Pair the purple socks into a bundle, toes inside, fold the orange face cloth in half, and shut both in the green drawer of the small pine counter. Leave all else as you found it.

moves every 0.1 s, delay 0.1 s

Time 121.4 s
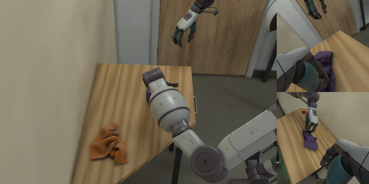C545 R566767619500600500413500451040t522528653i530589654m505588654e682666675 L527794545500600498497498400000t521450653i532443653m505437654e566751415

L505474535481503501500
L506479537481504501500e471465564
L506488537480504501500
L505496537480504502500
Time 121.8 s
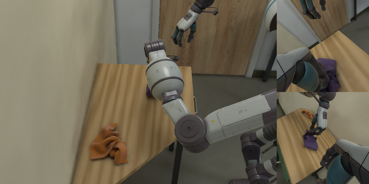C545 R566767619500600500413500451040t522528653i530589654m505588654e682667675 L529785559498596471493471405000t521450653i532442653m505437654e553738438

L505504535481504502500
L505509533483504502500e497480563
L505515528487502502500e499479552
L504515521492501502500e500482537
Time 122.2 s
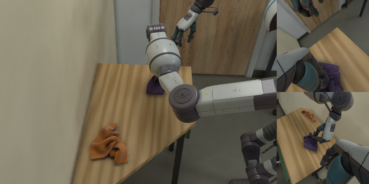C545 R566767619500600500413500451040t522528653i530589654m505588654e682667675 L530787572494585447489447416000t521450653i532442653m505437654e549728466

L502509510e500490517
L501503503500500501500
hold
L500500499
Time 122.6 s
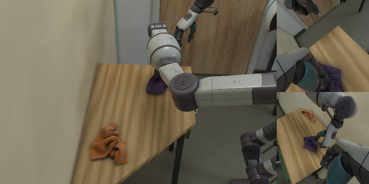C545 R566767619500600500413500451040t522528653i530589654m505588654e682666675 L531790576493581443489442419000t521450653i532442653m505437654e549723476

hold
hold
L500500502t504475489i496513494m502507496
L500500502t502492496i498500499m501495499
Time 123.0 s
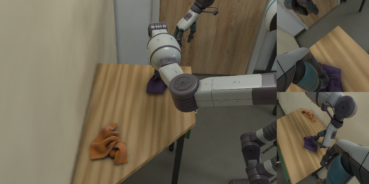C545 R566767619500600500413500451040t522528653i530589654m505588654e682666675 L531790575492582443490442419000t521450653i532442653m505437654e549723476

L500500503t501514500i500479502m501479502
L500500503t504522501i501469501m500476501
L501499503t504525502i500472501m500482500
L501499502t500516500i500484499m500488499
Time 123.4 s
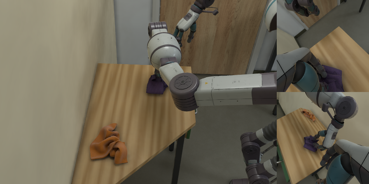C545 R566767619500600500413500451040t522528653i530589654m505588654e682666675 L531790577492582443489443419028t521465653i529418655m506416655e549723477

L500499502
L500499503
L500499504t500501500
L501499505
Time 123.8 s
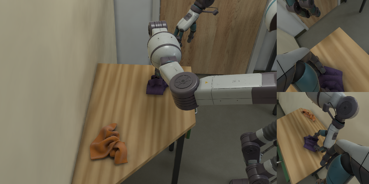C545 R566767619500600500413500451040t522528653i530589654m505588654e682666675 L531789578492582443490443419048t521476653i530408654m506408654e549723478

L501499509
L502498514
L503497521
L503494525
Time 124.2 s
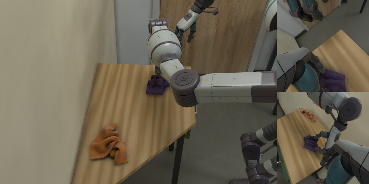C545 R566767619500600500413500451040t522528653i530589654m505588654e682666675 L532788582493582443490443419048t521476653i530408654m506408654e550722482

L504484523
L503471515500500500500
L501459504e494475504
L497455494501499500500e488462492
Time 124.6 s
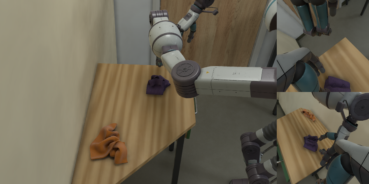C545 R566767619500600500413500451040t522528653i530589654m505588654e682666675 L533782590493582443489442419048t521476653i530408654m506407654e552719491

L488469476504493501500e484472468
L478487461507487501500e484492446
L472499451509483501500e487507434
L471498450510482501500e491509433
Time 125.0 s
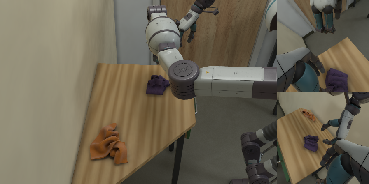C545 R566767619500600500413499451040t522528653i530589654m505588654e682666675 L528769580498585448500448415048t521476653i530408654m506407654e546709479

L473498451510483501500e496509434
L474499452510483502500e500510436
L474498453509483502500e504512439
L474499452509483502500e508517442
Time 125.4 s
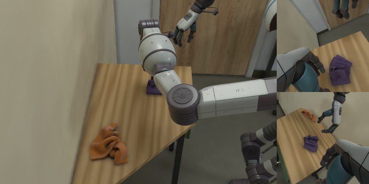C545 R566767619500600500413499451040t522528653i530589654m505588654e682666675 L516769560506592462524461411048t521476653i530408654m506407654e544713451

L473500451509483501500
R497500497 L473500451509483502500
R486500482501502500500 L474503451508483502500
R474501465501504500500 L474507451506483503500
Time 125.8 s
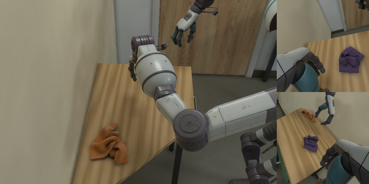C545 R565767618500600500413500451040t522528653i530589654m505588654e682667675 L506769541512597477547474415048t521476653i530408654m506407654e548719427

R467501456500505499500 L472511451505483504500e517506456
R465500455500505500500 L472513451504484504500e517504459
R465499455501505500500 L473513450503484504500
R466500454501505500500 L474513449503484504500
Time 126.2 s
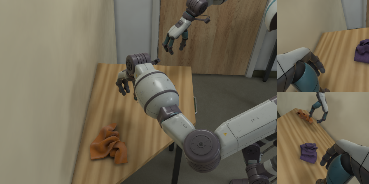C545 R551767600500600499410500457040t522528653i530589654m505588654e668687678 L494773521511598487567482428048t521476653i530408654m506407654e555722409

R466500454501505501500e446561487 L473512450503484505500
R466500454501505501500 L474514450503484504500
R466499454501504501500 L474514450503484504500e519505472
R466500454500504500500 L473514450503484504500e518504474
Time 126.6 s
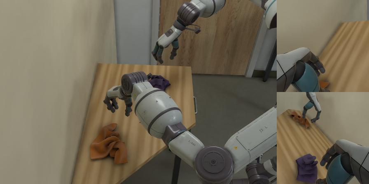C545 R539767584500600500407500463040t522528653i530589654m505588654e646713673 L484778503509599493581489442048t521476653i530408654m506407654e563725395

R466501454500504500500 L473513450503484505500e518504476
R467502454501505500500 L474514450504483505500e518506479
R467504455501504501500 L474513450504483505500e517506481
R467508455500503501500 L475514451503484504500e515506484
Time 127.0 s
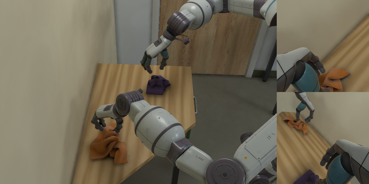C545 R523767562501600500404501471040t522528653i530589654m505588654e623731660 L472784479503600500594497466048t521476653i530408654m506407654e570727385

R467513455499502500500 L477517456503485504500e513508488
R467514456498502500500 L480519464502486504500e511509492
R468515456498502500500 L487523477501491503500
R468515457498502500500 L493524488
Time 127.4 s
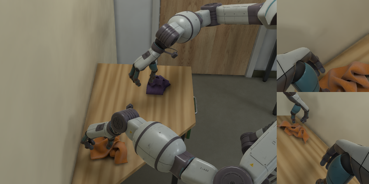C545 R509772544502600497403501474040t522528653i530589654m505588654e604742644 L462791462498600504599503486048t521476653i530408654m506407654e575730380

R467515457498502501500 L498526496
R468516457498502501500e471512459 L499524499
R468516457498502500500e472510459 L501516501
R467515457498502500500e474509457 L500505501
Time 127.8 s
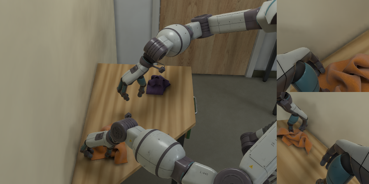C545 R495778526502600494403501477040t522528653i530589654m505588654e590749626 L461800461497600504599503487049t521477653i530408654m506408654e577735381

R467517456498502501500e476509456
R467517457498502501500
R470520461498502500500
R474522467498502501500
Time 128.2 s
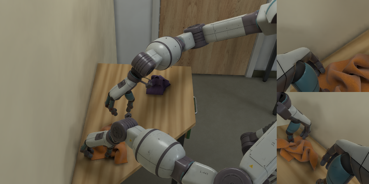C545 R482785508503600491402501480040t522528653i530589654m505588654e579752608 L461800461497600504599503487048t521476653i530408654m506408654e576735381

R483525478 Lt501500501
R491526490
R496527498
R499526500e505507499
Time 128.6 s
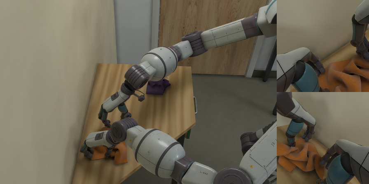C545 R476794500503599490402501481040t522528653i530589654m505588654e576755596 L461800461497600504599503487048t521476653i530408654m506408654e576735381

R500518501
Lt502500500
Ri499500501
hold
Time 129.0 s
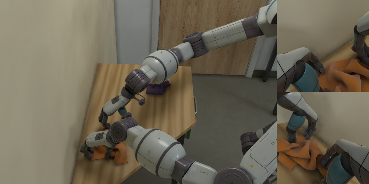C545 R476798500501599490402499481040t522528653i530589654m505588654e577757596 L461800461497600504599503487047t521476653i530408654m506408654e576735381

Rt500503500i499500501m500498500 Lt501498500m500501500
Rt500505500i500497500m500495500 Lt500495500i500504500m500505500
R499505501i500495500
Rt500504500i500495500m500495500 L500505500m500505500
Rt500504500i500495500m500495500 L501505500t501500500i500504500m500505500
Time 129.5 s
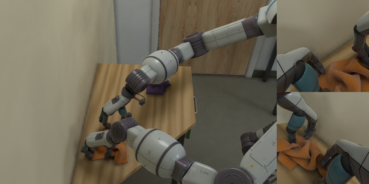C545 R476798500500599489402498481033t522532653i530587655m505584655e577757596 L462800461497600504599503487043t521474653i530411654m506411654e576735381

Ri500494500m500495500 L502505500
Rt500503500i500494500m500495500 L502505500i500503500m500505500
Rt500503500i500494500m500495500 L502505500i500503500m500505500
Rt500504500i500493500m500494500 L503505500i500503500m500505500
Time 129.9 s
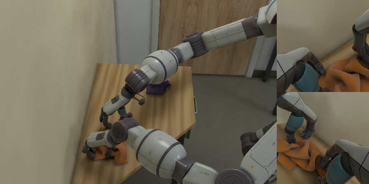C545 R475798500501599489402499481024t522536653i530582655m505579655e577757596 L462800460497600504599503487036t521472653i530415654m506416654e577735381

Rt499504500i500493499m500494499 L503505500i500503500m500505500
Rt499504500i500499499m500494499 L504505500i500503500m500505500
Rt500504500m500495500 L504505500i500503500m500505500
Rt500504500m500496500 L504505500i500503500m500505500
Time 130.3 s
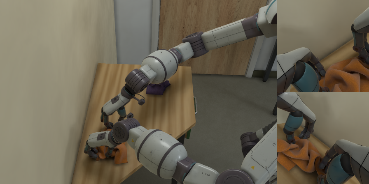C545 R475798500501599489402499481014t521540653i530577655m505572654e577757596 L463800460497600504599504487030t521471653i530418654m506423654e578735380

Rt500504500m500495500 L503505499i500503500m500505500
Rt500504500i500502501m500495500 L503505499i500503500m500505500
Rt500504500m500495500 L504505500i500503500m500505500
Rt500505500m500494500 L504505500i500503500m500505500
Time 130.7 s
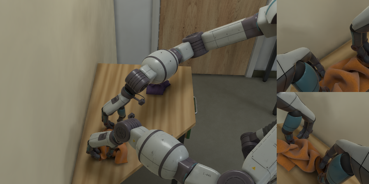C545 R475798500501599490402499481007t521545653i530578654m505567655e577757596 L464800460497600504599504487025t522471653i530422654m506428654e579735379

Rt500505500 L504505500i500503500m500505500
Rt500505500m501495499 L503505499i500503500m500505500
Rt500506499m501497498 L503505499i500503501m500505500
Rt500508499 L503505500i500503501m500505500
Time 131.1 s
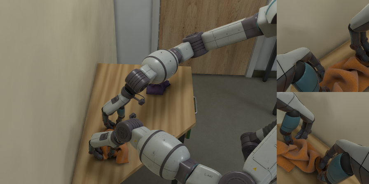C545 R475798500501599490402499481003t521547654i530578654m505564656e577757596 L465800460497600504599504487021t522471653i530426654m506434655e579735378

Rt500509497i499497499m500494497 L504505500i500504500
Rt501518493i499490497m501490495 L504505500i500506500
Rt503527488i499484495m501487494 Li500506500
R501503501t503528488i500485495m502486494 L501503500i500506500
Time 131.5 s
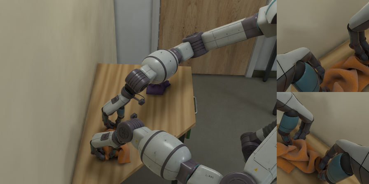C545 R475798500501599490402499481000t522550654i530577654m505565656e577757596 L467800460497600504599504487016t522471653i529430655m506439655e580735378

R501495501m501486493 L501495500i500507499
R500486500 L501486500t500487498i500507497m500504498e499491496
R500478500 L500478500t501474494i500513494m501507496e498488495
R500477500m503488494 L500477500t503467491i499516492m501509495e498489496
